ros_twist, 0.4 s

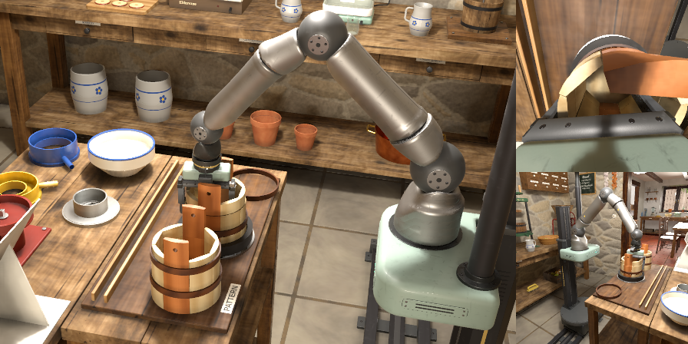R 561 -30 97, 0 0 -100, -98 -17 0, 108. Base. Camera 187 1356 1042, 15 -85 -50, -98 -20 4

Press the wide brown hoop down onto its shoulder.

twist: {linear: {x: -0.001, y: -0.001, z: -0.015}, angular: {x: 0.00, y: 0.00, z: 0.00}}
gripper: {position: 0.108}
cmd_vel: {linear: {x: 0.000, y: 0.000}, angular: {z: 0.000}}
